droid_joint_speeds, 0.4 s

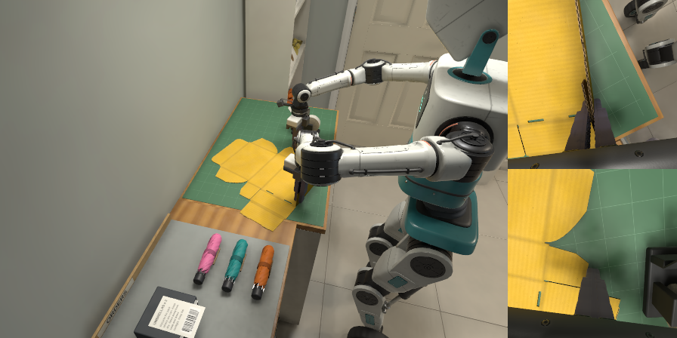R joints 71 23 -87 65 76 -79 48, 554 -163 12, 0 -1 -100, -9 -100 1, 0. L joints 90 33 -116 104 83 -64 -27, 419 146 27, 0 0 -100, -99 15 0, 7. Torso joints 383. Base. Camera 215 923 851, 34 -67 -66, -89 -46 1

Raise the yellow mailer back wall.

[0.02, 0.30, -0.21, 0.74, -0.47, 0.32, 0.62, 1.00, 0.00, 0.00, 0.00, 0.00, 0.00, 0.00, 0.00, 1.00, -0.001, 0.000, 0.000, 0.000]
